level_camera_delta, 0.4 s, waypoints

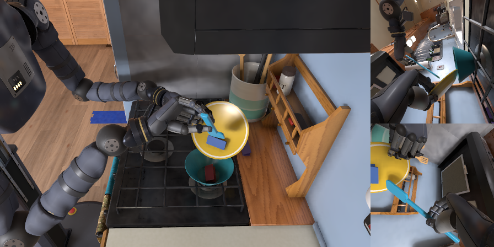R 52 415 467, 96 12 -27, 29 -47 83, 2, tips 15 37 125, 21 55 125, 4 53 125, -11 50 121, -27 50 109. L 45 545 640, 96 24 -15, 5 41 91, 0, tips 15 -38 124, 22 -53 125, 6 -52 124, -12 -53 120, -27 -51 109. Camera 711, 0 66 75, 100 0 0

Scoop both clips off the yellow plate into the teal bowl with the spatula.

R503508526501502500498t496534483i498479489m501496498r500493495l500500500 L499500500500500500500t501469485i498517491m499511494r501505498l500500500
